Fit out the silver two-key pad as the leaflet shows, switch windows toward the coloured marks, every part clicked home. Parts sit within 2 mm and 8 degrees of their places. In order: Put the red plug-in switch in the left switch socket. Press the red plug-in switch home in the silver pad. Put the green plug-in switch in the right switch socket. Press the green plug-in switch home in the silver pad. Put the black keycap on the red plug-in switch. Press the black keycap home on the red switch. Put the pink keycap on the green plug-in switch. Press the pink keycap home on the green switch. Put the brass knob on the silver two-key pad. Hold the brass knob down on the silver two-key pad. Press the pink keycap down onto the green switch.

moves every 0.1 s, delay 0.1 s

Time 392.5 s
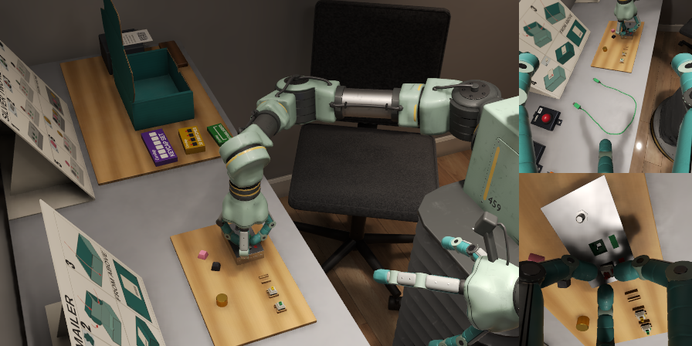C539 R493753501500600500585500447020t500482632i515509632m485509633e521704564 L555677405440556557555476580142t500582647i571459647m429459647e621703351

R500501500
hold
R500500500
hold
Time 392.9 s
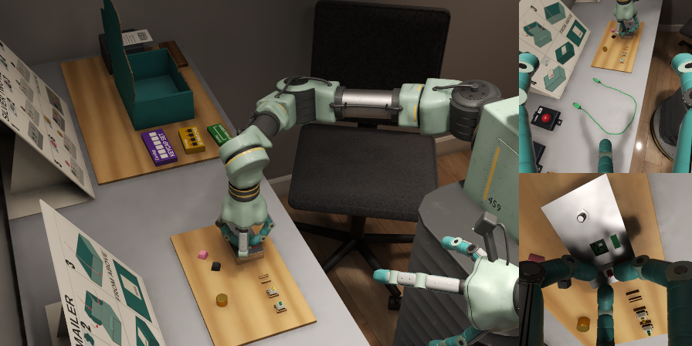C539 R492754500500600500585500447020t500482632i515509632m485509633e521705564 L555677405440556557555476580142t500582647i571459647m429459647e621703351

hold
R502496502
R503493503
R504491504
R505491504
R504493503
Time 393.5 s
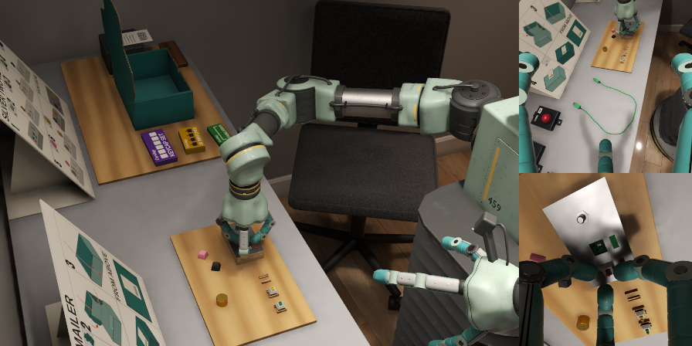C539 R493752501500600500585500447020t500482632i515509632m485509633e521703565 L555677405440556557555476580142t500582647i571459647m429459647e621703351

hold
hold
hold
Rt500504500i497498500m504498500
Rt500505500i496498500
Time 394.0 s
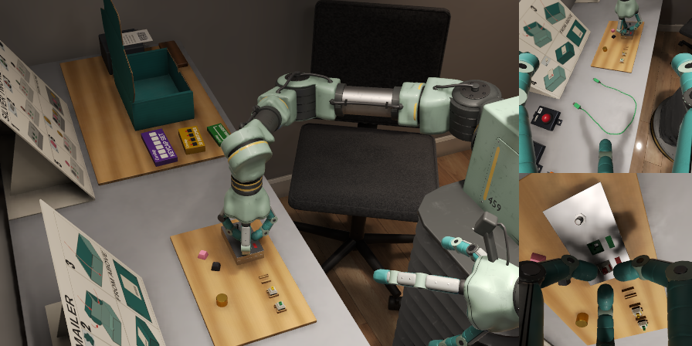C539 R493751502500600500585500447019t500482633i515509632m485509633e521703566 L555677405440556557555476580142t500582647i571459647m429459647e621703351

R501500500t500505500i496498500m505497500
Rt500504500i496497500m505497500
Rt500504500i496497500m505497500
Rt500504500i496497500m505497500
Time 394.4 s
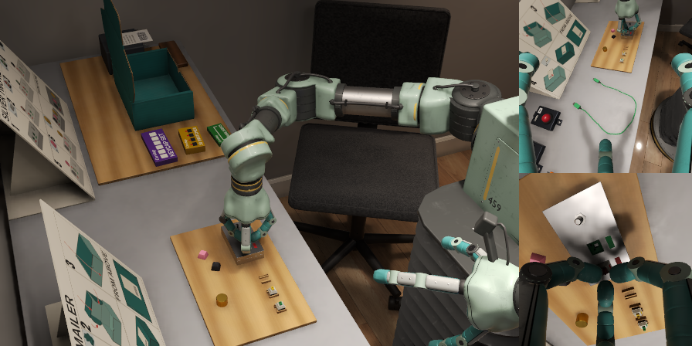C539 R494751502500600500585500447007t500488633i511506633m491506633e521703566 L555677405440556557555476580142t500582647i571459647m429459647e621703351

Rt500505500i496498500m505497500
Rt500505500i495498500
Rt500501500i499500500m502499499
Rt500503498i496498497m505497496
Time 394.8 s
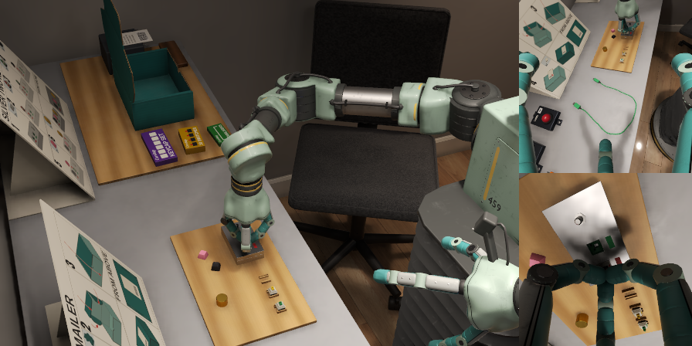C539 R494751502500600500585500447000t500492633i507504633m494504634e521703566 L555677405440556557555476580142t500582647i571459647m429459647e621703351

Ri495497497
R501499501
R501500501t500503498
R501504501i496498497
R501508501
R501511501
R501511501
